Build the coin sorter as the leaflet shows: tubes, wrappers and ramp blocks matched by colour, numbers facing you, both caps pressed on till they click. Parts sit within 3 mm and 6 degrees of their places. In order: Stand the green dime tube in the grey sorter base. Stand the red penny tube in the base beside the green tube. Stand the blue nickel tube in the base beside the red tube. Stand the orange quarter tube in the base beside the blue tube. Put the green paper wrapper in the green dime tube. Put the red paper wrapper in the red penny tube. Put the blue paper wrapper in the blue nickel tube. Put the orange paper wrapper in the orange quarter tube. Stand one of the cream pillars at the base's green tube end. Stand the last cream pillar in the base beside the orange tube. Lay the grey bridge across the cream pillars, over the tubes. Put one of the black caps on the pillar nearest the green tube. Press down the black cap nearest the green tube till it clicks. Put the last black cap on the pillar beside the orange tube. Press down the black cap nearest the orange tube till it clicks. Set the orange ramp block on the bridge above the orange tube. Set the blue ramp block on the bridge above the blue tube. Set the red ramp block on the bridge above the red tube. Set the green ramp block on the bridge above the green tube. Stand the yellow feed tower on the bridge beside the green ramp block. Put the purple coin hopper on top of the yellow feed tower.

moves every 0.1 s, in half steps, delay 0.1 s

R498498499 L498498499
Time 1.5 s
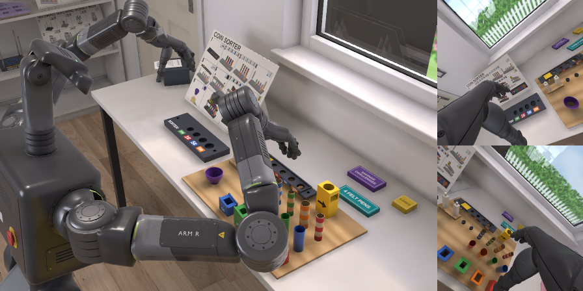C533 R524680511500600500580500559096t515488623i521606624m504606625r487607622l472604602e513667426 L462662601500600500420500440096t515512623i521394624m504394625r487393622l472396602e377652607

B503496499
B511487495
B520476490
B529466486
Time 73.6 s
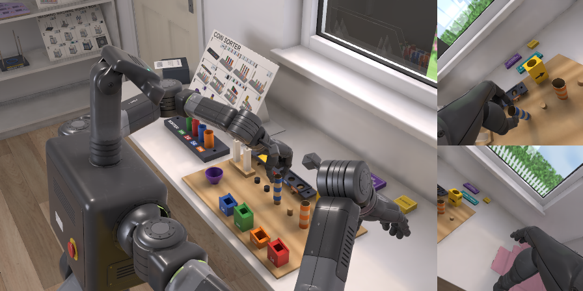C533 R566675436500600500585500553096t515488623i521606624m504606625r487607622l472604602e518666361 L535710544500600500415500448010t515473624i516440625m506456571r490460563l479461557e455672586

L475398532m500500497r500500497e477450515
L459410555t501490498i501509498m500500497r500500497l500500498e454460529
L444432577t500494499i500506499m500500497r500500497l500500498e430474540
L435454590m500500497r500499498e416484542
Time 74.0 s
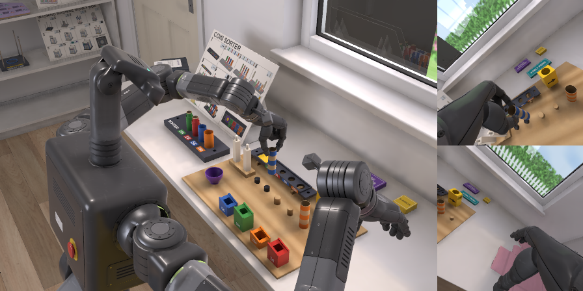C533 R566675436500600500585500553096t515488623i521606624m504606625r487607622l472604602e518666361 L528695554500600500415500448010t515472624i515439626m506456568r490460560l479460554e446663591

L433472595i501507498l500499499
L431484596
L431490596
L429492598
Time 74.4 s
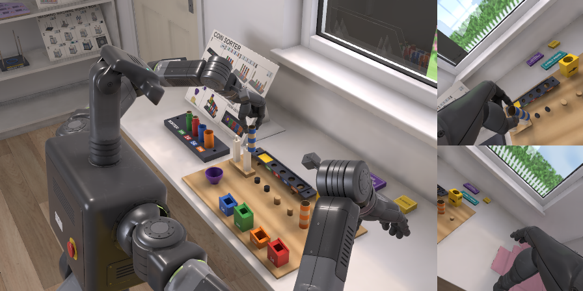C533 R566675436500600500585500553096t515488623i521606624m504606625r487607622l472604602e517666361 L514691574500600500415500448010t515473625i515439626m506456566r490459559l479459553e426664599

L431492598
L429492598e403500508
L429492596
L429490598t501493498i501506498
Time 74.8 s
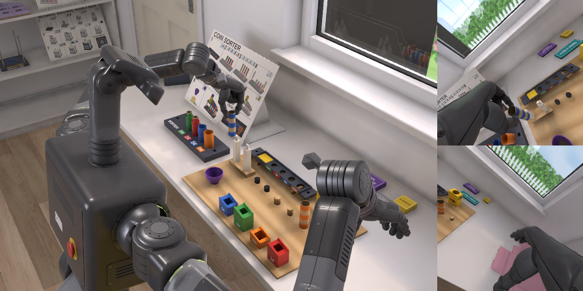C533 R566675436500600500585500553096t515488623i521606624m504606625r487607622l472604602e517666361 L500690595500600500415500448010t515473625i515439626m506456566r490459559l479459553e405665601

L431492596t501492498
L429498598t501493498
L433508595t501492498i501508498
L435522590t501491498i501509497m500500499r499499499l500499499
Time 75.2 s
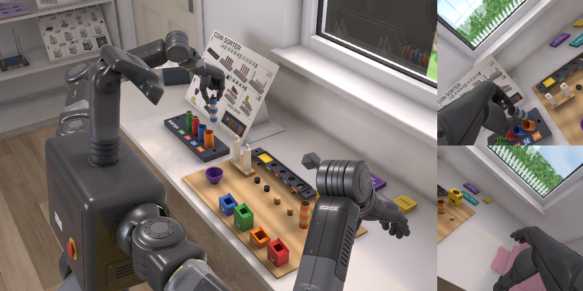C533 R566675436500600500585500553096t515488623i521606624m504606625r487607622l472604602e517666361 L486690615500600500415500448010t515473624i515439626m506456566r490459559l479459553e390667600

L449538570t501489498i502511497m500500498r499499498
L465548547t501488497i502512496m500499498l500499498
L483544521t501487497i502513496m500499498r500499498
L494532508t501491498i501509497
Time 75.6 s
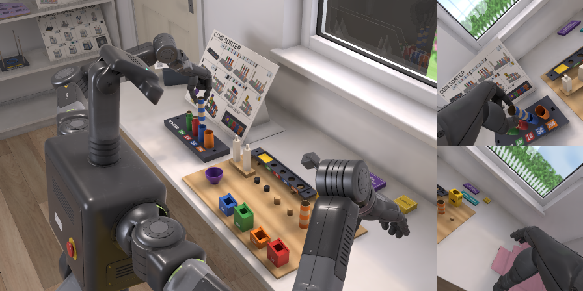C533 R566675436500600500585500553096t515488623i521606624m504606625r487607622l472604602e517666361 L478699626500600500415500448010t515472624i516439626m506455564r490458557l478458551e383669598

L500516500t501494498i501506498r500499500
Lm500501501r500500501l501501501
Lm500501502r500501502
Lt500493499l500501502
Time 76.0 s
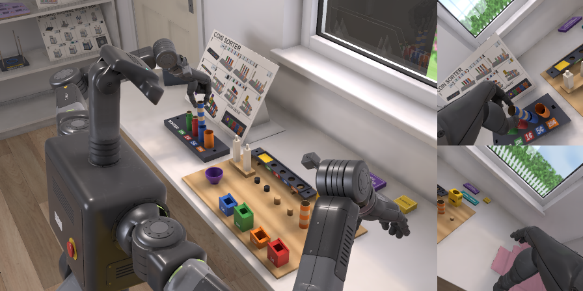C533 R566675436500600500585500553096t515488623i521606624m504606625r487607622l472604602e517666361 L478701626500600500415500448010t516473624i516439626m506456564r490458557l479459552e382669598

hold
hold
hold
L501498498
hold
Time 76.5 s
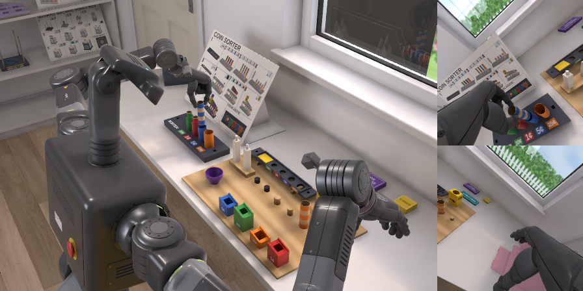C533 R566675436500600500585500553096t515488623i521606624m504606625r487607622l472604602e517666361 L478701626500600500415500448010t516473624i516439626m506456565r490458558l478459553e382669598

hold
hold
L500504500501500502500
L501510502
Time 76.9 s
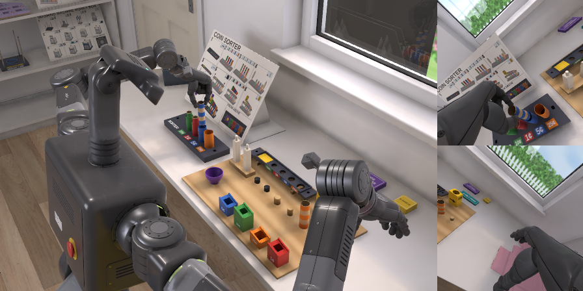C533 R566675436500600500585500553096t515488623i521606624m504606625r487607622l472604602e517666361 L479701626500600500415500448010t516473624i516439626m506456565r490458558l478459553e383669598

L501514502
L498512501
L498510501
L498512501
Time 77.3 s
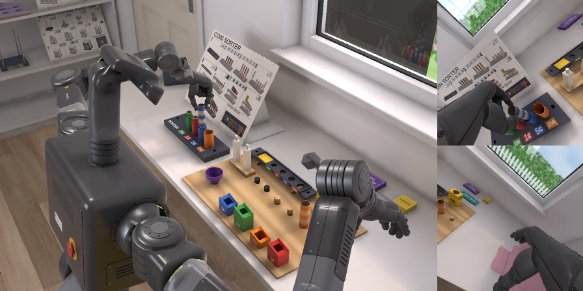C533 R566675436500600500585500553096t515488623i521606624m504606625r487607622l472604602e517666361 L479705626499600500415499448010t516473624i516439626m506456565r490458558l478459553e382670598

L498526501
L499542498
L499554498
L499560498
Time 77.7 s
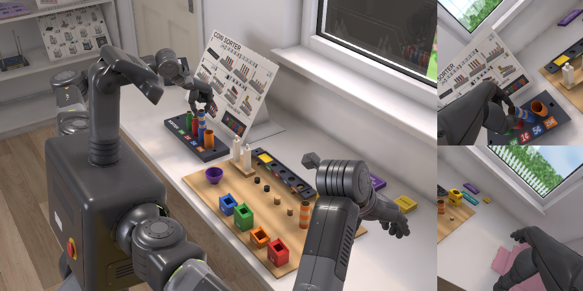C533 R566675436500600500585500553096t515488623i521606624m504606625r487607622l472604602e517666361 L479712626499600500415499448010t516473624i516439626m506456565r490458558l478459553e382671597

L498550501
L498536499
L498516499
L499504498
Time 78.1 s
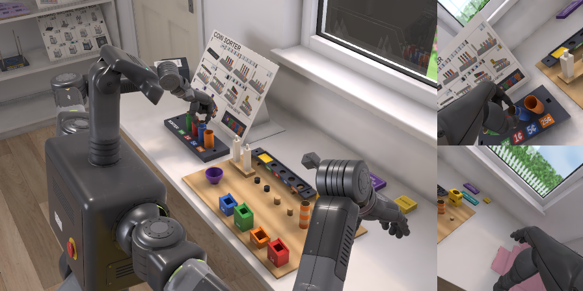C533 R566675436500600500585500553096t515488623i521606624m504606625r487607622l472604602e517666361 L478721626499600500415500448010t515473624i516439626m506456565r490458558l478459553e381672597

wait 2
L500500500t500497499i500503499
Lt501500500i500500501
Lt500501500i500499500
Lt500502500i500499500
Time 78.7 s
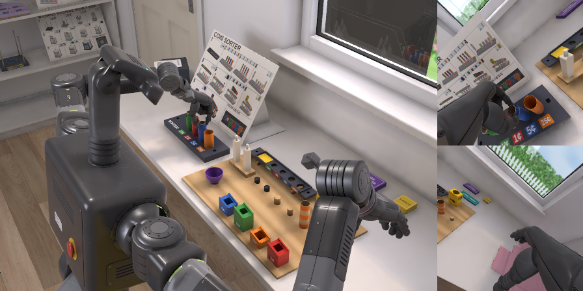C533 R566675436500600500585500553096t515488623i521606624m504606625r487607622l472604602e517666361 L479721626499600500415500448012t516474624i515437626m506456565r490458558l478459553e381672597

Lt500502500i500498499
L500494500t500503500i500497500
L499478498t500507500i500488500m500501503r500500502l500500502
L502460493t500509500i500487500m500501505r500500504e502488501
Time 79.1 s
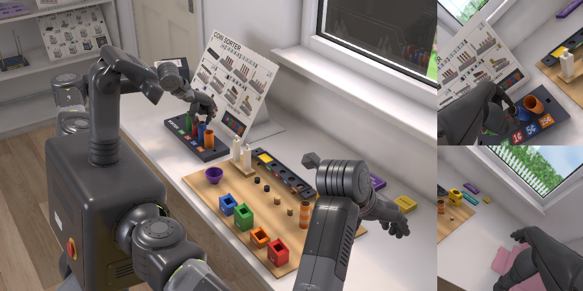C533 R566675436500600500585500553096t515488623i521606624m504606625r487607622l472604602e517666361 L479718626499600500415500448021t515479624i515430626m506456567r490458559l478459554e381672597

L513448478t500506500m500500504e509486504
L528444459m500500506r500500503l500500502
L544456434
L556468416r500500502
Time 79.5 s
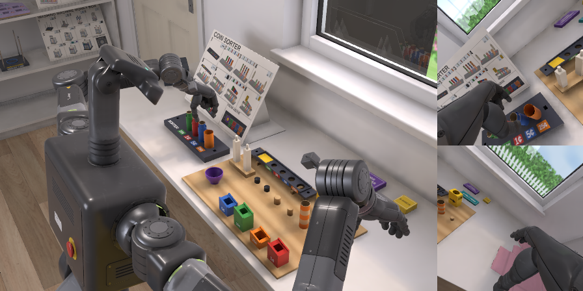C533 R566675436500600500585500553096t515488623i521606624m504606625r487607622l472604602e517666361 L484709618499600500415500448028t515483624i515423626m506457573r490458563l478459556e385670598

L562482408r500500502l501500502
L563490406
L562496406r500501501e574498511
L561498405r500501501l500501501
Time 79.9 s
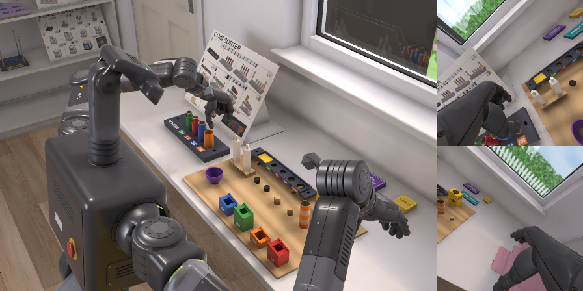C533 R566675436500600500585500553096t515488623i521606624m504606625r487607622l472604602e518666361 L497707599499600501415500448029t515483624i516423626m506457574r490459565l478460558e399671601

L560498409
L562498406r500501501
L563498404l501501501
L563500404e600498485
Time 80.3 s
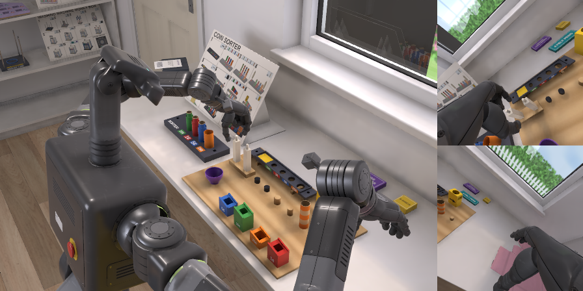C533 R566675436500600500585500553096t515488623i521606624m504606625r487607622l472604602e518667361 L510707579499600500415500448029t515483624i516423626m506457574r490460566l478461559e418672601

L562500406e600494479
L560498409
L560500407
L560498409499500498500
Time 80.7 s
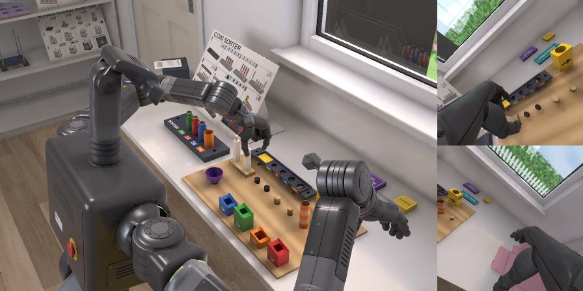C533 R566675436500600500585500553096t515488623i521606624m504606625r487607622l472604602e518666361 L523707560499600501415499447028t515483624i516423626m506457574r490460566l479461560e440671595

L560498407e593496452
L560498407e590492444
L560498407e588494436
L560502407e583498432
